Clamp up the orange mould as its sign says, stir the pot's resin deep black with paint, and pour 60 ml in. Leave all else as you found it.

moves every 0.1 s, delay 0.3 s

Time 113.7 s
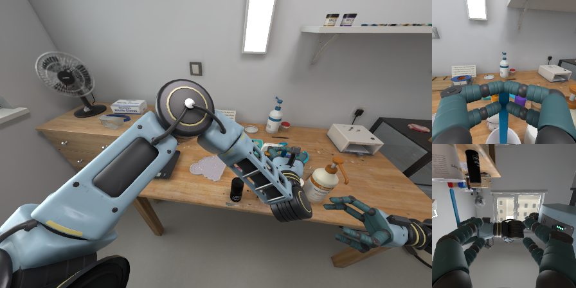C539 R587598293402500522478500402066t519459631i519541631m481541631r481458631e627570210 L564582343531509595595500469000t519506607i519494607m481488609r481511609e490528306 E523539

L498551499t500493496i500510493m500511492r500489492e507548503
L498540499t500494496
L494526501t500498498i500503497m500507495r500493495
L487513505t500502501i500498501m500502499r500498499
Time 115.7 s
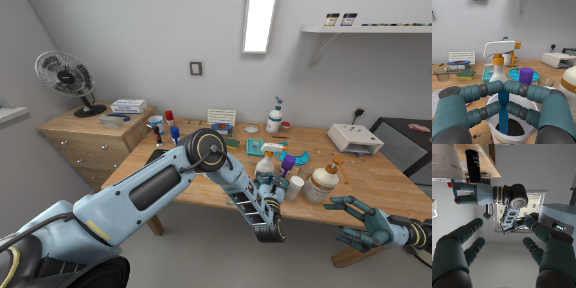C539 R587597293402500522478500402066t519459631i519541631m481541631r481458631e627570210 L561613341532509594595500468000t519506608i519493607m481488609r481511609e496551307 E523539

L487499522i500497501e483501514
L474499508t500502501i500498501r500499499
L476499490t500499500i500501500m500503498r500497498
L486499475t500496498i500506496m500508495r500492495
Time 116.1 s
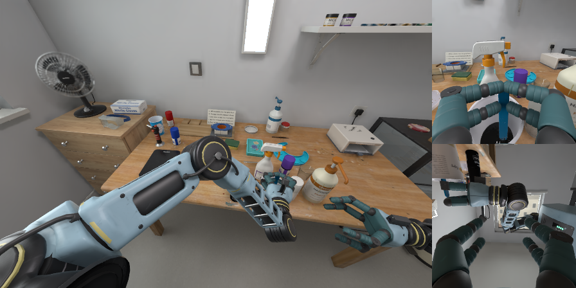C539 R587598293402500522478500402066t519459631i519541631m481541631r481458631e627570211 L567614344531509595595500469000t519506607i519494607m481488609r481511609e497555306 E523539

L503500474t500493495i500510493m500511492r500489492
L518500483
L523500500t500498498i500504497m500507495r500493495
L518499518t500502501i500498501m500502498r500498498
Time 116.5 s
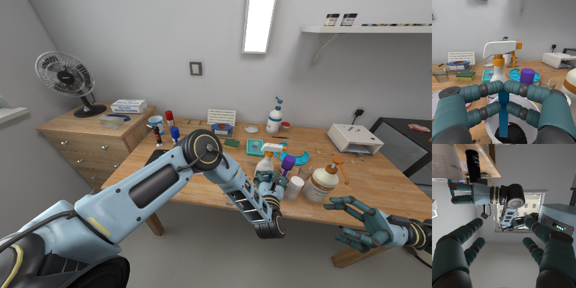C539 R587598293402500522478500402066t519459631i519541631m481541631r481458631e627570210 L560613343532509594595500468000t519506608i519493607m481488609r481511609e493553309 E523539

L503499526i500497501m500502499r500499499
L486499523t500502501
L476499508
L475499489t500497498i500504497m500506496r500494496
